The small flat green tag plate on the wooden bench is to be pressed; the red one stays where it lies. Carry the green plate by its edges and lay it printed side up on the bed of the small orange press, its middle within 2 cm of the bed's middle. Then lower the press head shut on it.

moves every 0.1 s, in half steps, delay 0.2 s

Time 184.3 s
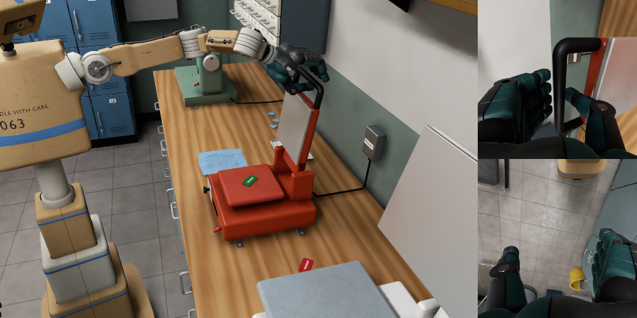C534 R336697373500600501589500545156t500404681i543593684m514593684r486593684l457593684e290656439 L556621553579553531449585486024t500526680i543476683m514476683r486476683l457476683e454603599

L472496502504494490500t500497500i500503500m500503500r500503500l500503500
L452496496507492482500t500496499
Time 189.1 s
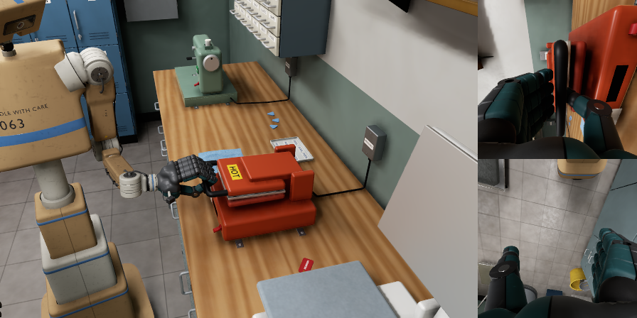C534 R336697373500600501589500545156t500404681i543593684m514593684r486593684l457593684e291656439 L467705529595510529490600498012t500520680i543482684m514482684r486482684l457482684e360703580

L490508498t500494497
L490510498499502501500
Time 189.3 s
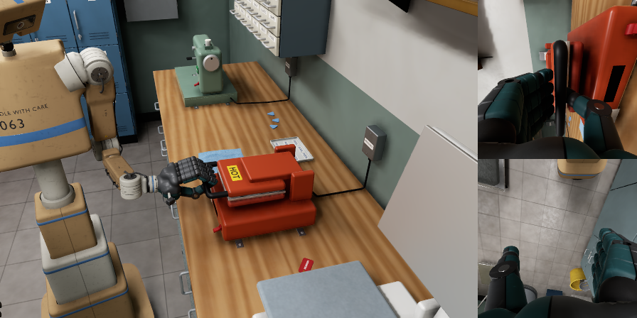C534 R336697373500600501589500545156t500404681i543593684m514593684r486593684l457593684e291656439 L467707529596510528491600498012t500519680i543482684m514482684r486482684l457482684e359703581

L493510501t500495498
L496508501t500497499
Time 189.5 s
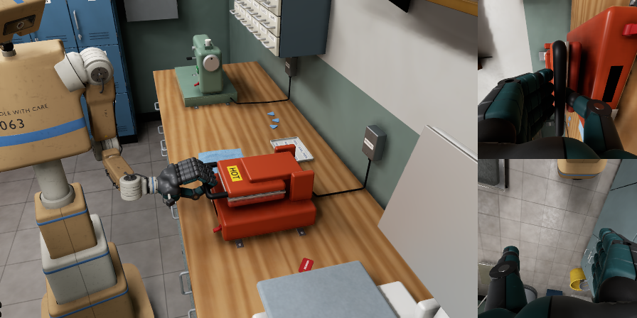C534 R336697373500600501589500545156t500404681i543593684m514593684r486593684l457593684e291656439 L467708529596509528491600498011t500519679i543482684m514482684r486482684l457482684e359703581

L499506501t500498500
L499504501t500500501
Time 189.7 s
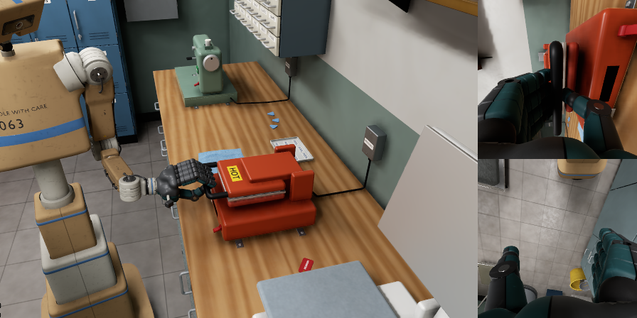C534 R336697373500600501589500545156t500404681i543593684m514593684r486593684l457593684e291656439 L466709529596510527491600498009t500517678i543482684m514482684r486482684l457482684e359703581

L499502501500500500500t500503502
Lt500505502
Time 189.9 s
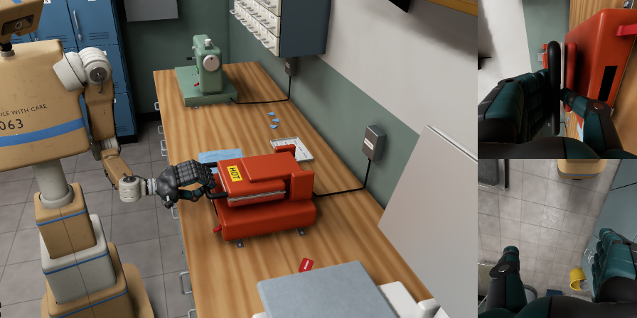C534 R336697373500600501589500545156t500404681i543593684m514593684r486593684l457593684e291656439 L466710529596510527490600498008t500516678i543482684m514482684r486482684l457482684e359703581

Lt500505502
L500498503
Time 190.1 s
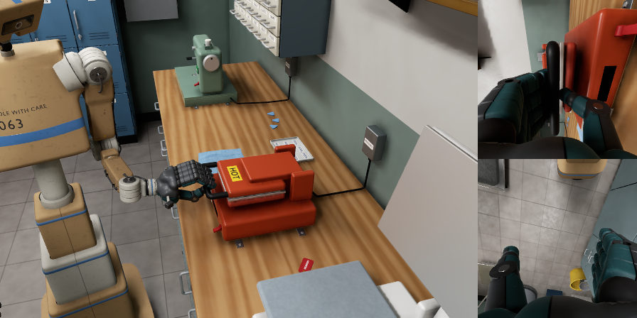C534 R336697373500600501589500545156t500404681i543593684m514593684r486593684l457593684e291656439 L466710529596510527491600498009t500516679i543481684m514481684r486481684l457481684e359703581

Lt500509501i500495500m500494500r500494500l500494500
L497498503t500513500i500489500m500488500r500490499l500490499
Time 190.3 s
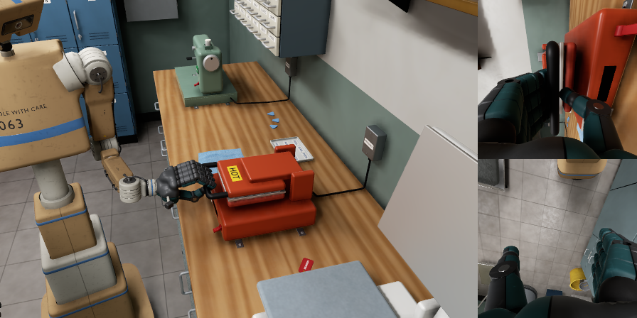C534 R336697373500600501589500545156t500404681i543593684m514593684r486593684l457593684e291655439 L466710529596510527490600498012t500519680i543481684m514481684r486481684l457481684e359703581

L496498501t500518500i500485500m500485500r500484500l500483500
L494496500t500520500i500484500m500484500r500483500l500483500
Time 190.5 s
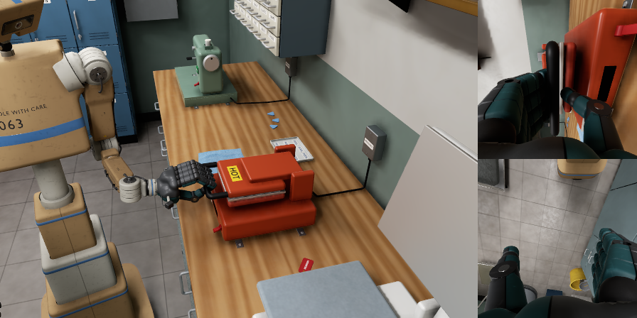C534 R336697373500600501589500545156t500404681i543593684m514593684r486593684l457593684e291655439 L466710529596510527490600498015t500521680i543480684m514480684r486480684l457480684e359703581

L494494500499500504500t500521500i500482500m500482500r500482500l500482500
L493492501497500508500t500521500i500481500m500481500r500481500l500481500
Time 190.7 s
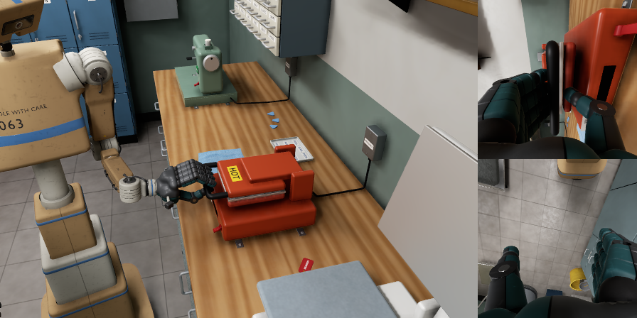C534 R336697373500600501589500545156t500404681i543593684m514593684r486593684l457593684e291656439 L466710529596510527490600498031t500529681i543472684m514472684r486472684l457472684e359703581

L489488500494500517500t500521500i500480500m500480500r500480500l500480500
L482484498492500527500t500522500i500480500m500480500r500480500l500480500
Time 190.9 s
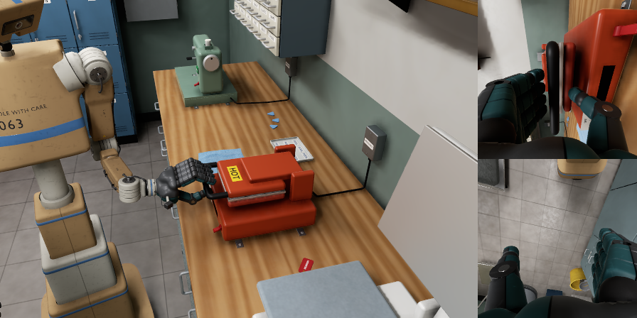C534 R336697373500600501589500545156t500404681i543593684m514593684r486593684l457593684e291656439 L465710529596511527489599498052t500540681i543462684m514462684r486462684l457462684e358703581

L477478497490500532500t500522500i500481500m500481500r500481500l500481500
L473476495490500535500t500522499i500481499m500481499r500481499l500481499
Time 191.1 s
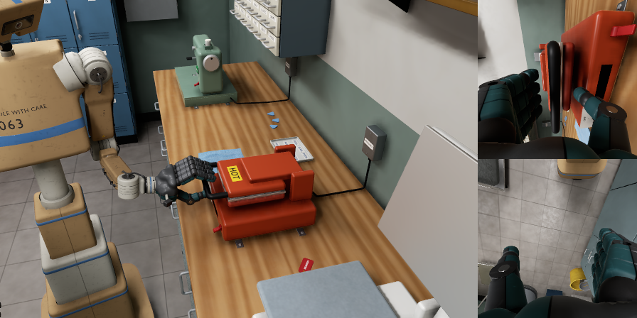C534 R336697373500600501589500545156t500404681i543593684m514593684r486593684l457593684e291656439 L465709528595517527483599496074t500550681i543450684m514450684r486450684l457450684e357702580

L472472494491500537500t500521499i500484499m500484499r500484499l500484499
L470466492491500537500t500522499i500481499m500481499r500481499l500481499
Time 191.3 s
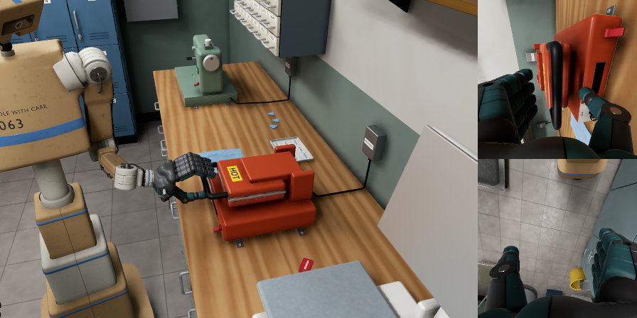C534 R336697373500600501589500545156t500404681i543593684m514593684r486593684l457593684e291656439 L462708528592530526471595492097t500562681i543438684m514438684r486438684l457438684e357702579

L469454494491500531500t500520500i500486501m500486501r500486501l500486501
L469442494494500525500t500518500i500485501m500485501r500485501l500485501
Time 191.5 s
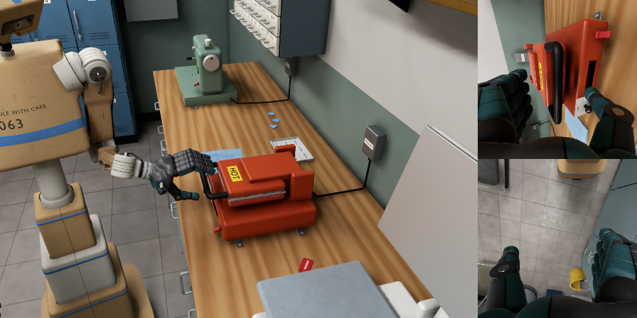C534 R336697373500600501589500545156t500404681i543593684m514593684r486593684l457593684e291656439 L459705527587543525458590489119t500573681i543428684m514428684r486428684l457428684e359703576

L475448497497498517500
L484462498497498508500i500493499m500493499r500493499l500493499
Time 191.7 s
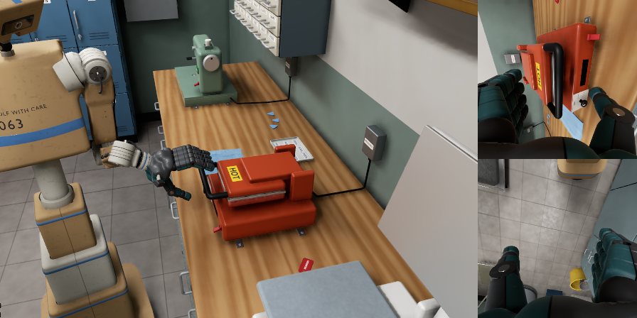C534 R336697373500600501589500545156t500404681i543593684m514593684r486593684l457593684e291656439 L456701526581554522447584486142t500585681i543417683m514417683r486417683l457417683e364704573

L493480501i500497499m500497499r500497499l500497499
L497490503
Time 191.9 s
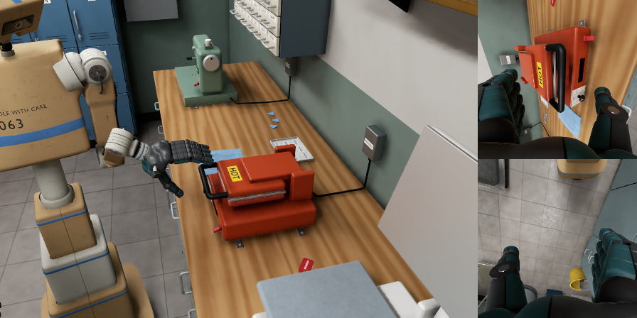C534 R336697373500600501589500545156t500404681i543593684m514593684r486593684l457593684e291656439 L453695525577560521442580485156t500595681i543409684m514409684r486409684l457409684e368704569

hold
hold
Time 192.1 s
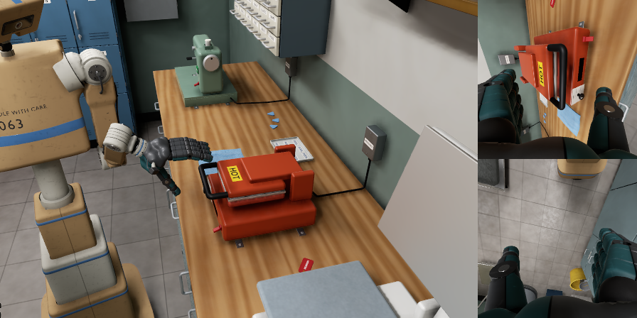C534 R336697373500600501589500545156t500404681i543593684m514593684r486593684l457593684e291656439 L452693525576562521440579484156t500597680i543407684m514407684r486407684l457407684e370704567

hold
hold
